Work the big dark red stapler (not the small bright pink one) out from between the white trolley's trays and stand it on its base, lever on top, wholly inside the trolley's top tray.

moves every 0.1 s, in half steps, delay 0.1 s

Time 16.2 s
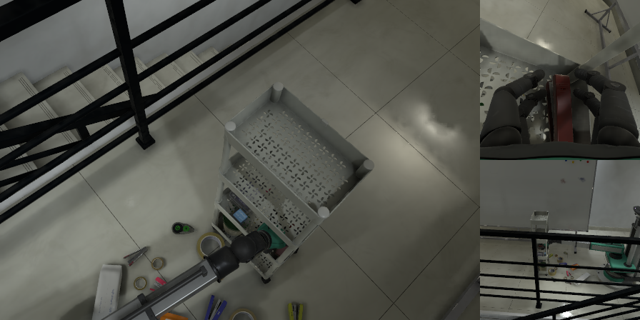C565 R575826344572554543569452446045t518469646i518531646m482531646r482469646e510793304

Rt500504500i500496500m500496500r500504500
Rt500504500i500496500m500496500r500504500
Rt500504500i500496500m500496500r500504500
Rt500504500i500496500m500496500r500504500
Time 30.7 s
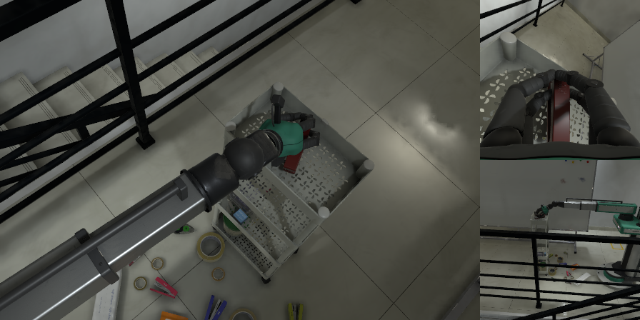C565 R555700365561553560579452462000t519489645i518499642m482518645r482484646e498667313

R500530500e500530500
R500522500e500522500
hold
hold
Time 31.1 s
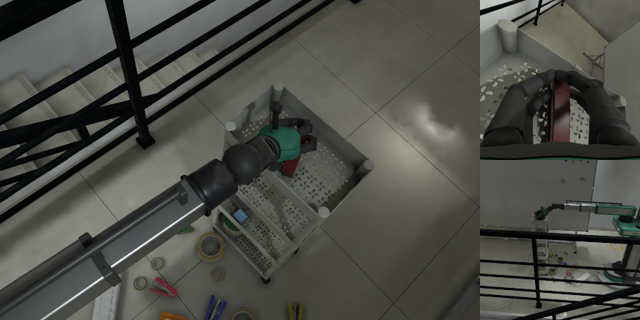C565 R555705365561552560579452462000t519489645i518499642m482519645r482484646e498673313

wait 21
Rt500512495m500480492r500519492
Rt500504497i500499498m500488495r500510495
Rt500488501i500520504m500504500r500493500
Rt500479501i500535504m500516501r500482501
Rt500476502i500533504m500518501r500480501
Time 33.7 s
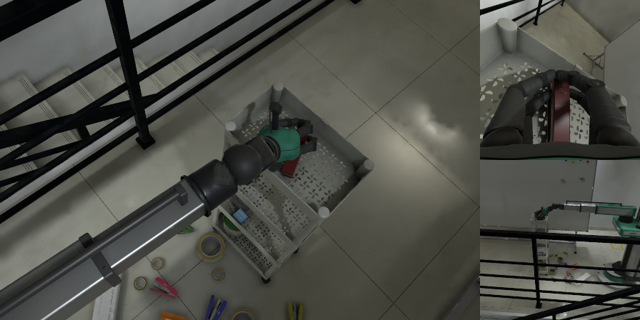C565 R555705365561552560579452462000t519486645i518503643m482519645r482482645e498673313

Rt500486501
Rm500506500r500494500
Rm500501500r500499500
Rt500497500i500504500m500503500r500497500
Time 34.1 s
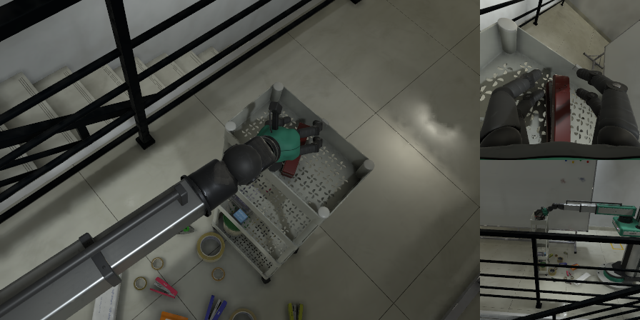C565 R555706365561553560579452462055t519464647i518535647m482536646r482464646e498673314

R500494500506502500500
R497488500513504502500t500497500i500504500m500504500r500497500
R493482498517506503500t500496500i500504500m500504500r500496500
R490476495521508502500i500504500m500504500r500496500
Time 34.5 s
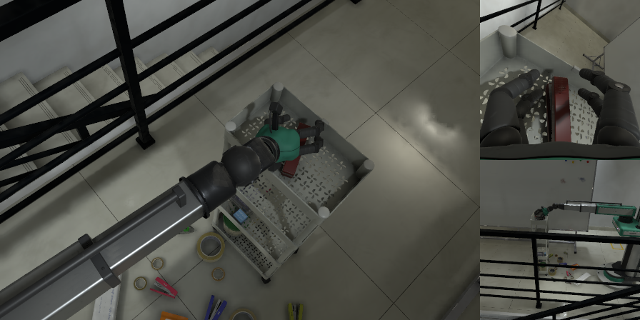C565 R555704365561549562579455458062t519461647i518539647m482539646r482461646e497673313

R485470487524508502500t500495500i500505500m500504500r500495500
R475466474527508502500i500504500m500504500
R459464456527508500500t500495500i500505500m500505500r500495500
R447464443526506498500i500504500
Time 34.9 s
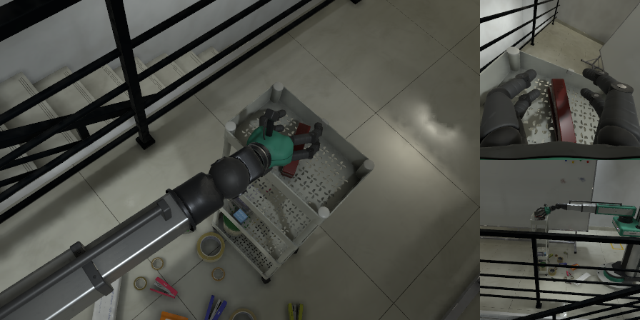C565 R550697361565538566576466445073t519455647i518544647m482544646r482456646e492673307

R444468437519506496500t500495500i500506500m500505500r500495500
R446474439514504495500m500504500r500496500
R447480449509502495500t500495500i500505500m500506500r500494500
R455484460506502495500
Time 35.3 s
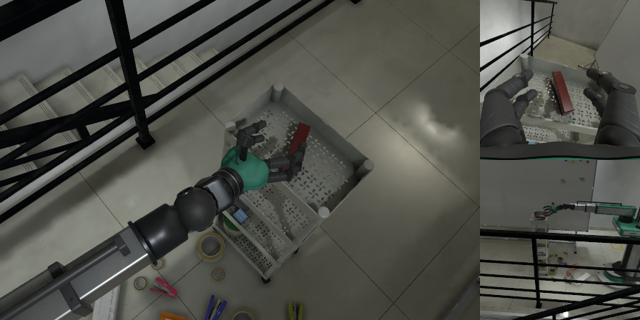C565 R538690348568527568573472438084t519450647i518550647m482549646r482451646e477673293

R475490479
R493498493m500501500r500499500
Ri500501500
hold
